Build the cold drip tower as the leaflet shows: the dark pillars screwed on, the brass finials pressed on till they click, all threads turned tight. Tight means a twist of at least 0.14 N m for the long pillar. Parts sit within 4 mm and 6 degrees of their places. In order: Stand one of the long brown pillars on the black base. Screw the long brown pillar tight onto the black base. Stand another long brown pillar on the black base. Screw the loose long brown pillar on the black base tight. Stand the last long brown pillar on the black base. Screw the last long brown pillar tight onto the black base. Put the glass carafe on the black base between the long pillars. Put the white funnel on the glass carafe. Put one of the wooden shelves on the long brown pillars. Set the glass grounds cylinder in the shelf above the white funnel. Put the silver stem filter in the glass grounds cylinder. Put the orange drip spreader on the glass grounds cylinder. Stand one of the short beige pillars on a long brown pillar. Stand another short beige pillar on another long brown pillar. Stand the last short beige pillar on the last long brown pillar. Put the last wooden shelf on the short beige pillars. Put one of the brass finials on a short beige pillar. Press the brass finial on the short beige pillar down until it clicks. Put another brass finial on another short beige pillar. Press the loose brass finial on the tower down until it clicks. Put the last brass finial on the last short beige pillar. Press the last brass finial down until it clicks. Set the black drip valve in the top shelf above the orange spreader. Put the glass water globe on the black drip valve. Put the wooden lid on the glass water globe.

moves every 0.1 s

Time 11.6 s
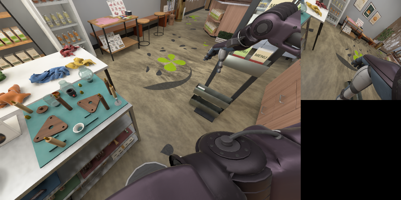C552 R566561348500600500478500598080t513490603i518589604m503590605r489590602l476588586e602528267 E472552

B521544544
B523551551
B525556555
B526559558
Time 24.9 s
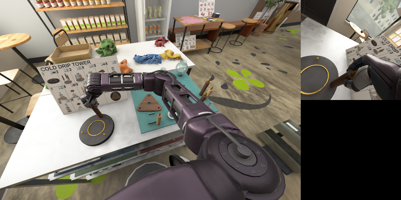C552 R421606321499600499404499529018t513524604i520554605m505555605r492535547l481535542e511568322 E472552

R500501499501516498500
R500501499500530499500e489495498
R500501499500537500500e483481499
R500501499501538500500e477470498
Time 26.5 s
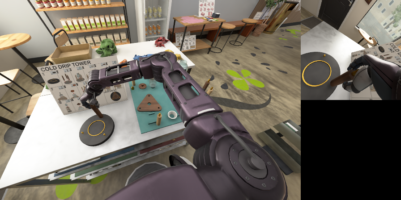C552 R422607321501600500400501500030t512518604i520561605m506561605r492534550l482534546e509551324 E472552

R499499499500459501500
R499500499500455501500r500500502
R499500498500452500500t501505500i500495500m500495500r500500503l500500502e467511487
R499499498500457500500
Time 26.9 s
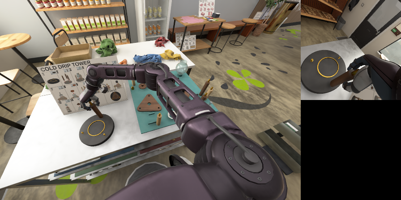C552 R421607321501600500421501439029t512518604i520560605m505560605r492534554l482533549e501558320 E472552

R499498498500467501500i500495500m500495500e465499485
R500499498500480500500t500504500i500495500m500495500
R500499499501496500500t500501500i500499500m500499500
R500500500501521499500t500507498i499497499m500497499r500500499l500500499e523494511
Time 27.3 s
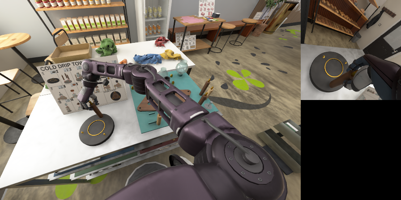C552 R421606321500600500443500418021t513521605i520555606m505555605r492534556l482533550e493557316 E472552

R500500500501542499500t501513496i499495498m500496498r500500497l500500498
R501500499501548500500t501515496i499494498m499494498
R500499499500546501500i499492498m499493497l501500498
R499499498500543501500r500500498l501500498
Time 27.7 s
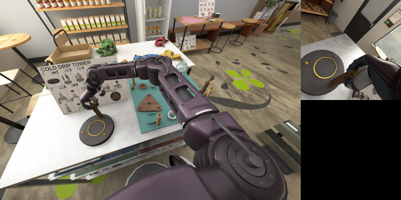C552 R421607321501600500405501469018t512524604i520555605m505555605r492534553l482533548e506551323 E472552

R499499498500539501500r500500498e505464500
R500499498500536501500r500500498l500500498e499474498
R500499498500537500500
R500499498500542500500t503514496r500500498l500500498
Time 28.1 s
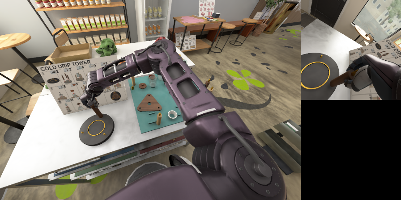C552 R421607321501600500403501524017t512524604i520555605m505554605r492534551l482533546e507540322 E472552

R499499498500546501500
R499499499501550501500
R499499499501551500500t502511497i499494498m500495498r500500498l500500499
R499499499501536500500t501504499i499498499m500498499r500500499
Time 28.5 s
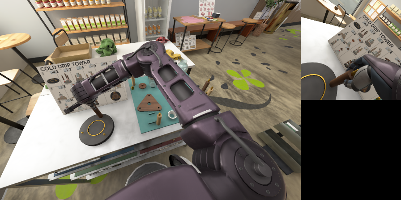C552 R421607321500600500443500582018t512524604i520555605m505554605r492534549l482533545e497541319 E472552

Rt500499500i500501500m500501500r500500501l500500501
R499499499500486500500t500498500i500504500m500504500l500500501e507495503
R500499499499463499500t501496500i500506500m500506500
R501499499499453499500t501496500i500506500m500506500r500500502l500500501
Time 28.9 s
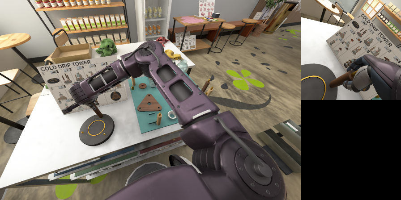C552 R421607321500600500432500573024t512520604i520558605m504557605r492534550l482533545e500540320 E472552

R501500499500452500500t501496500r500499502l500500501
R500500499500455500500t501498500r500499503e515496505
R500500499499461500500m501501500l500500501
R499499499499464501500l500500501
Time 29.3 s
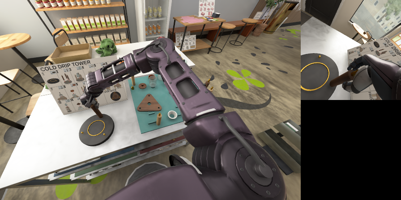C552 R421607321501600500401501516031t513517604i520562605m505561605r492533553l482533546e507540322 E472552

R498499499500464501500r500500502l500500501e507530504
R499499500500463501500l500500501e501540501
R501500500500461500500r499501502l500499503
R500501499500456499500
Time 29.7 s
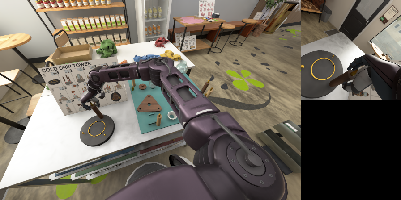C552 R421609321500600500407500463032t513517604i520562605m505561605r492533555l482533548e506556322 E472552

R499501497500455500500t500505500i500496500m500496500
R499500497500461501500
R500499498500472500500i500496500e471497486
R500499499501486500500t500504500i500496500m500496500
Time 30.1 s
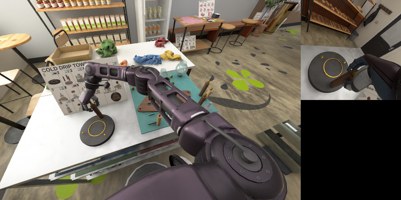C552 R422608320500600499441499419024t513521604i520558605m505558605r491534555l482532550e493558316 E472552

R499498500502505500500t500499500i500496500m500496500
R500499500501531499500i500496500
R501500500501547499500t500503499i499500500m500501500e541486520
R501499499501548500500t501510498i499498499m500499499r500500499l501501499
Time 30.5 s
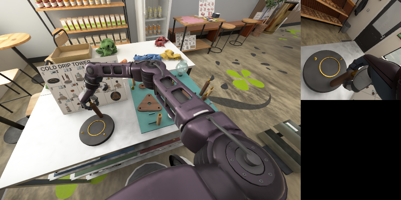C552 R421607321501600501417501445022t513521604i520555605m505555605r491534555l482532550e502554321 E472552

R500499499500544501500t501515496i499495498m500495498r500500497l501501498
R499500499500541501500t501514496i499493498e509461501
R499499498500537501500i499493498m499494498l501500498
R500499498500535501500r500500498l500500498e495477496
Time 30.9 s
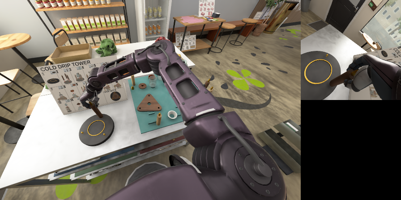C552 R421607321501600500400501503018t512524604i520555605m506555604r491534553l482533548e506539322 E472552

R500500498500538500500r500500498e498504500
R499499499500545500500t503513496r500500498l500500498
R499499499500551501500
R499499499501555501500i499493498r500500498l500501498e470504488
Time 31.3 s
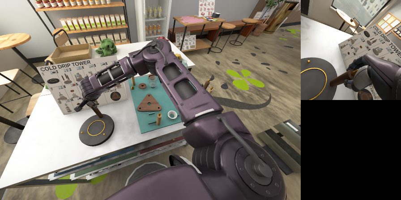C552 R421607321500600499422501562018t512524604i520555605m505555604r491534551l482533545e502540321 E472552

R499499499501546500500e470499486
R499498499501524500500
Rt504513496r500501498l500501498
hold
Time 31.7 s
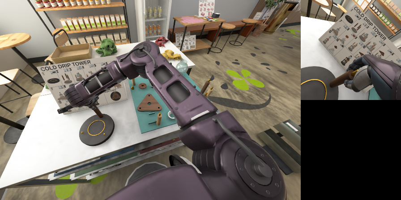C552 R421607321500600500453500588018t511524604i520555605m505555604r491534549l482534544e495540317 E472552

hold
R499499499500502499500t502508498i499497499m500497499
R499499499500499499500t500501500i500499500m500499500r500499501l500500501
R499499499499481500500t499498500i500502500m500502500
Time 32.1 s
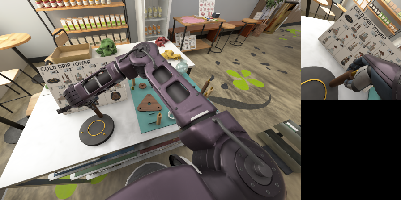C552 R421607321500600500453500588019t511523604i520555605m505555605r492534548l481535543e495540317 E472552

R499499500499461500500t500496500i500504500m500504500e526497512
R501500500500452500500i500505500m500505500
R501500499500452500500i500503500
R501500498499457500500t500499500r500500501l500499501e513495504
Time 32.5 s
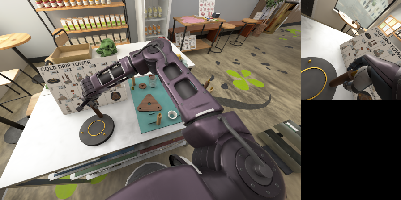C552 R421607321501600500409500542027t511519604i520559605m505559605r492533549l481535544e505540322 E472552

R500500499499462500500t501499500i500501500r500500503l500500502
R498498499500465500500t501498500m501501500l501498504
R499499499500464500500i500502500r500499503l501500503e506534505
R500500499500463500500r500500502l500500502
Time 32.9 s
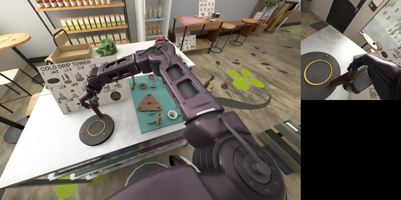C552 R421606321501600500401501489030t512518604i520560605m505561605r492533552l482533547e508545323 E472552

R501501500500459500500r500500502l500500501
R500500499500454500500t500500501l500500501
R499500498500455500500t500504501i500496501m500496501r500501503l501499503
R499500497500462500500i500491500
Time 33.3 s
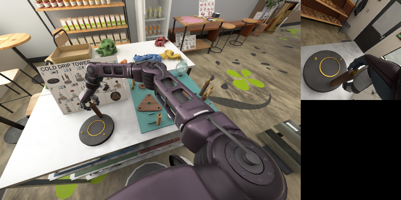C552 R421607321500600500427500431030t512518605i520561605m505560605r492533554l482534549e499557319 E472552

R499500498500474500500t501505500i500496500m500496500e472498484
R500499499500486500500t500506500i500494500m500494500
R500499499501506500500t500504499i499499500m500498499
R500500499501528499500t500508498i499496499m500497499r500500498l500500498
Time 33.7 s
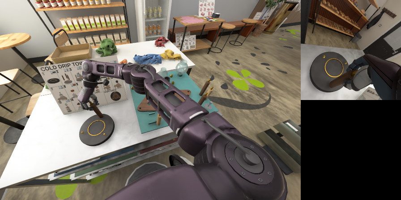C552 R421607321500600499441499419020t512522605i520555606m506555606r492534556l482533550e493557316 E472552

R501500500501542500500t501511497i499496498m500497498
R500499499501547500500t502511497i499495498m500496498r500500497e534480516
R500499499500545501500t503511497i499493498m499494498l501500498
R499499499500540501500t503512496r500500498e510465503
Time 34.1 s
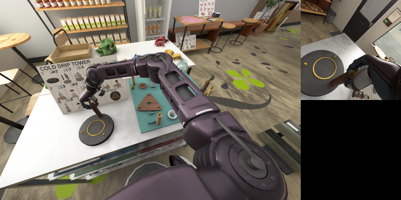C552 R421606321501600500404501471018t512524604i520555605m506555605r492534553l482533548e507549323 E472552

R499498498500536501500t503513496r500500498l501500498
R500499498500534501500i499493498r500500498l500500498
R500499498500534500500r500500498l500500498e494485496
R499499498500535500500
